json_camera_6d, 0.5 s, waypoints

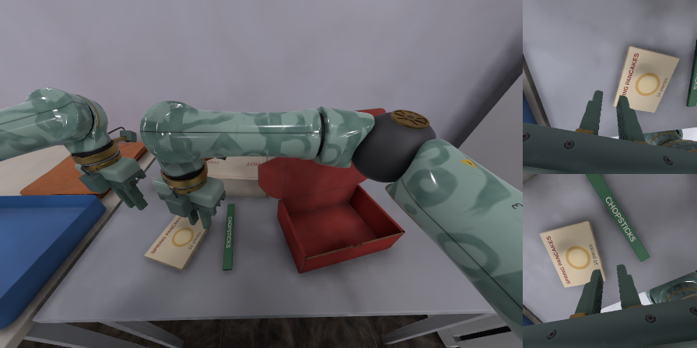R -132 101 378, -6 75 66, 96 24 -18, 21. L -299 69 416, 7 78 63, 96 13 -26, 21. Base. Head 0 40. Camera 444, 0 -76 -65
{"right": {"position": [-0.132, 0.101, 0.378], "rotation": [0.290, -0.622, 0.728, 0.955, 0.237, -0.177], "gripper": 0.021}, "left": {"position": [-0.299, 0.069, 0.416], "rotation": [0.286, -0.617, 0.733, 0.956, 0.129, -0.264], "gripper": 0.021}, "base": [0.000, 0.000, 0.000], "head": [-0.001, 0.701]}

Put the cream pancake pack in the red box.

{"right": {"position": [-0.133, 0.134, 0.407], "rotation": [0.289, -0.621, 0.729, 0.955, 0.238, -0.175], "gripper": 0.021}, "left": {"position": [-0.299, 0.102, 0.443], "rotation": [0.286, -0.617, 0.733, 0.956, 0.129, -0.264], "gripper": 0.021}, "base": [0.000, 0.000, 0.000], "head": [-0.002, 0.701]}
